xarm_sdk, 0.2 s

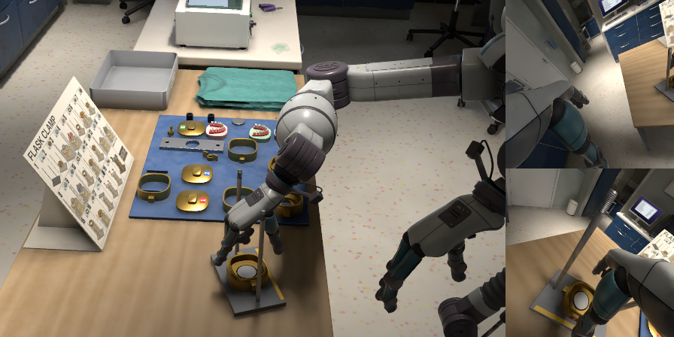R 744 152 89, 0 0 -100, 96 30 0, 84, tips 22 -13 152, 22 127 154, 8 54 93. L 475 491 322, 1 0 -100, -92 -39 -1, 119, tips 22 14 152, 30 -130 154, 6 -130 154. Base. Camera 792 1243 1019, -4 -84 -54, -100 2 4
right.set_servo_cartesian([744.1, 152.4, 88.9, -179.9, -0.3, 107.2])
right.set_gripper_position(598)
right.move_thumb(21.9, -13.4, 151.9)
right.move_index(22.0, 127.4, 153.5)
right.move_middle(8.3, 53.9, 93.1)
left.set_servo_cartesian([475.5, 491.4, 321.9, -179.6, -0.3, -67.2])
left.set_gripper_position(850)
left.move_thumb(21.5, 13.7, 151.9)
left.move_index(29.9, -129.6, 153.6)
left.move_middle(5.8, -130.1, 154.5)
base.move(0.0, 0.0, 0.0)

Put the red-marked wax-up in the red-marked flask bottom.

right.set_servo_cartesian([730.5, 144.1, 94.4, -180.1, -0.1, 107.2])
right.set_gripper_position(536)
right.move_thumb(21.0, -4.4, 153.0)
right.move_index(21.0, 122.4, 154.5)
right.move_middle(8.3, 53.9, 93.2)
base.move(0.2, -0.1, 0.0)
